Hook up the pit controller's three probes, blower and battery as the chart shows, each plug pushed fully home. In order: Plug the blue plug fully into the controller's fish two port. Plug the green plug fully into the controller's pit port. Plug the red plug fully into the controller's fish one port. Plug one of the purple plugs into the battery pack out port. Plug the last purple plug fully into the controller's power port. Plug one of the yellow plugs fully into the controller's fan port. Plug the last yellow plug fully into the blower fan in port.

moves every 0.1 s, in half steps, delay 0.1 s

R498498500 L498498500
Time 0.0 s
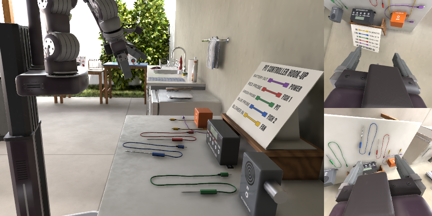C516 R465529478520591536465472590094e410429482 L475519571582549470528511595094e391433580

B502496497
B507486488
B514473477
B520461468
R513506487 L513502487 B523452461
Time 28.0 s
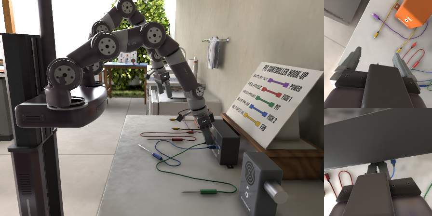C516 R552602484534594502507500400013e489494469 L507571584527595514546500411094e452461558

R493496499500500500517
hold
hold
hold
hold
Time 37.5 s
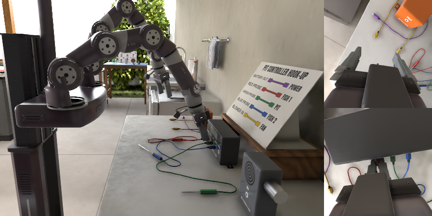C516 R550602495533594502507500400013e487496475 L507571584527595514546500411094e452461558

R522498499
R524498500
hold
hold
R510498498
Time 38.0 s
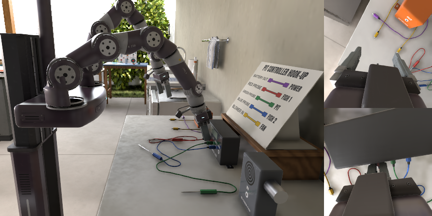C516 R551602495532595502507500400013e488498475 L506571584527595514546500411094e452461558

R505498498
R501496497
R497496497
R495496498
R497496497501500497517
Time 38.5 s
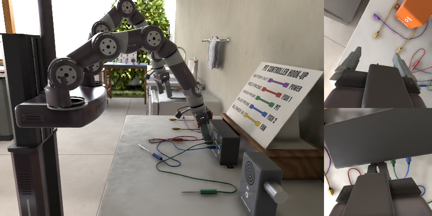C516 R551602495534594502507500400013e487497475 L507571584527595514546500411094e452461558

hold
R497496497500500500500
hold
R497500499
hold
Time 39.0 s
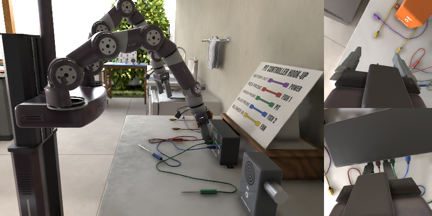C516 R551602495534594502507500400030e487496475 L507571584527595514546500411094e452461558

hold
hold
R490478498 L509506505500488500460
R482458495 L521516512499474498460
R470444483499502503500 L534526522501460497460
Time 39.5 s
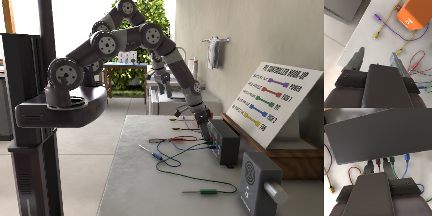C516 R549597495534594503507500400030e485492474 L509573586526595516554500416054e455463559

R458438466500506504500 L541534527504450498476
R450448439500512509500 L549542530504440498500
R446464415499516512500 L554548532504434498500
R445478404500518513500 L554552532504434498500
R447484399501518513500 L553552533505438498500
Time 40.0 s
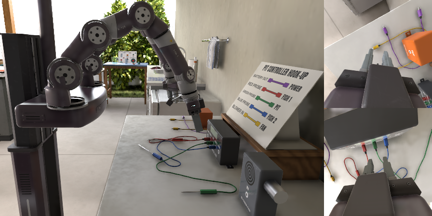C516 R537586478528596499496500400030e478477465 L523585595514595529590500457030e471480561

R447486399501518511500 L546548529505444498500
R447486399501520511500 L539542524504450498500
R446486397500520509500 L533536520504458498500
R447486399499520507500 L527532516504466498500
R447486399500518504500 L518524511503476497500
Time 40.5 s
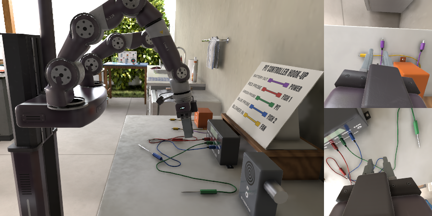C516 R524582451520598496479501402030e472468450 L533597602499594534600501500030e482499564

R449486398500518504500 L512514508501484497500
R447486399499520503500 L506506504502492499500
R447486399499520503500
R449486398498520501500
R451486397497520499500
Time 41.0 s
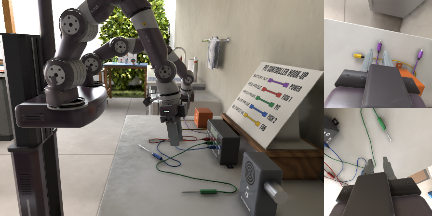C516 R511579424518598494462501407030e464463436 L535599603497594535600500507030e484503564

R451486397497518497500
R449484398496518495500
R452484399493520494500
R452486401493520494500
R457486410493516494500
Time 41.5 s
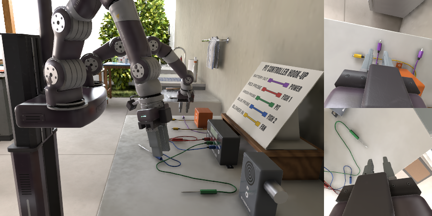C516 R499575398521597488447501415030e455460425 L535599603498594535600500507030e484503564

R461486419493514494500
R465490433493512494500
R471492445496510495500
R477494460497508497500
R484496470497506499500
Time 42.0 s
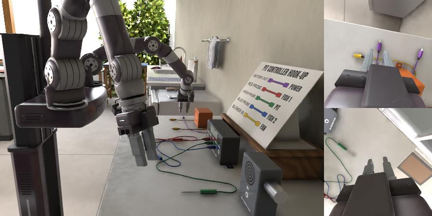C516 R492573382524595482439501421030e449460419 L535599603498594535600500507030e484503564

R491498484497504499500
hold
R496498500
hold
L498500501
L501510506
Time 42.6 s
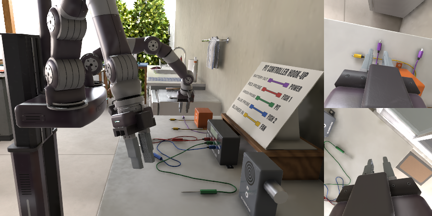C516 R491573380524595481438500422030e448460419 L535599603498594535600500507030e484504564

L501522513
L502528514
L501526513
L501522511
L501520506
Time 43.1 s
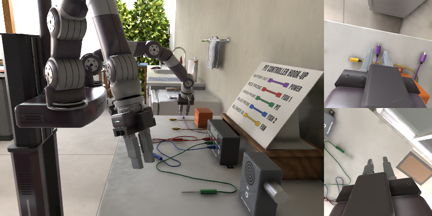C516 R491573380524595481437500422030e449460419 L536605606497594535600500507030e486510566

L499520503
L499514503
L497508503
hold
hold
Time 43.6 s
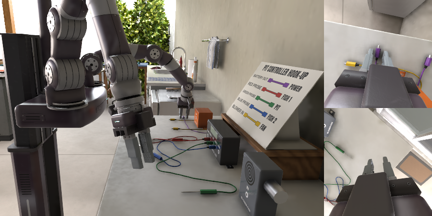C516 R491573380524595481437500422030e449460419 L536610607497594535600500507030e486514567

L497498499499500498470
hold
L498498501500500500500
hold
hold
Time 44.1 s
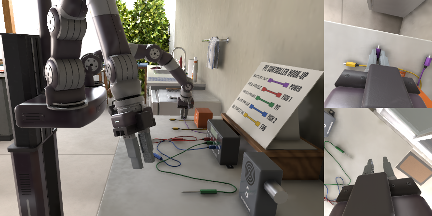C516 R491573380524595481437500422030e449460419 L536610607498594535600500507013e486513567

hold
hold
hold
L497478499
L499456498498504501500
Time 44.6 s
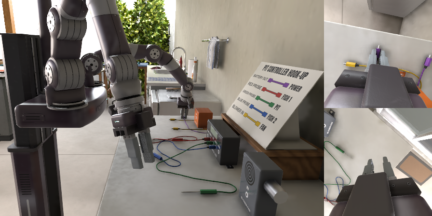C516 R491573380524595481437500422030e449460419 L536609607498594535600500507013e486512567

L498440490494520501500
L498440481489536501500
L497458475484552503500
L497480470482562504500
L498492468486566504500
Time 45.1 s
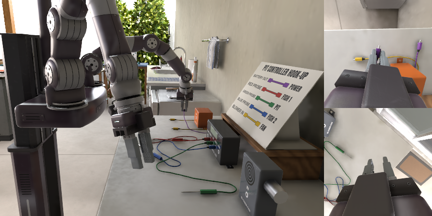C516 R491573380524595481437500422030e449460418 L536597602506596526597500476013e481498567

L498494468490570502500
L497494469494570501500
L497492469497570499500
L497492469502568495500
L497494470505566491500
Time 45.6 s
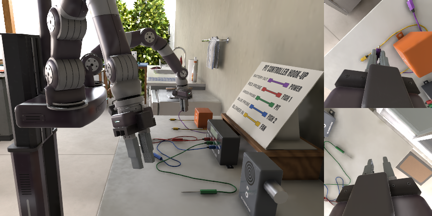C516 R491573380524595481437500422030e449460418 L536595593518597514562500422013e478492566

L500494476506560489500
L501494478504552485500
L500494480502542486500
L497494484501536488500
L499494489500526491500
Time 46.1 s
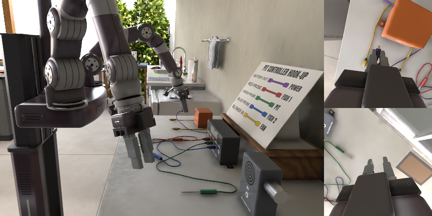C516 R491573380524595481437500422030e449460418 L536594587534594506519500402013e474488566

L501496493501518493500
L498498496501510497500
hold
hold
hold
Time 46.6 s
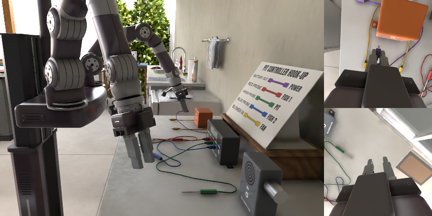C516 R491573380524595481437500422030e449460418 L537594586537593502507500400013e473488566

hold
hold
hold
hold
L505506487
L512516473
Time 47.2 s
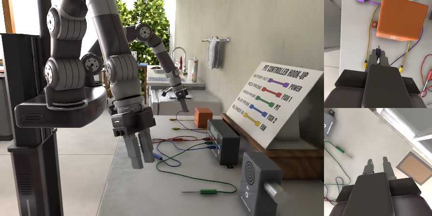C516 R491573380524595481437500422030e449460418 L537594585537593502507500400013e474489565

L516520464
L517520461
L516518468
L512512479
L510506489
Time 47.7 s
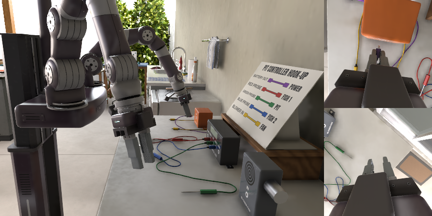C516 R491573380524595481437500422030e449460418 L542599576537593503507500400013e478493561

L511500495
L513500499
L513498500
L513498500
L512498501
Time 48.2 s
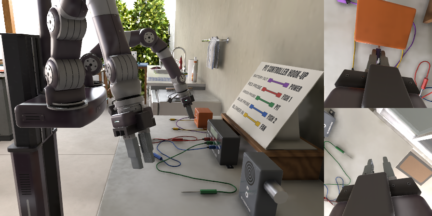C516 R491573380524595481437500422030e449460419 L545600575537593502507500400013e480495561

L510498502
hold
L507498501
hold
hold
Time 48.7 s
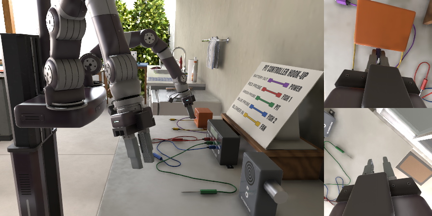C516 R491573380524595481437500422030e449460418 L546600575537593502507500400013e481495561

L512498501
L516498501
L518498501
L521498502
L521498502
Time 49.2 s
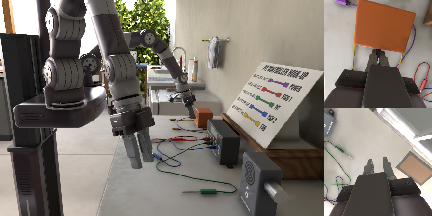C516 R490572380524595481437500422030e449460418 L547600576536593502507500400013e481496561

L513498500
L507498501
L503498501
L498496501500500496500
L493496499
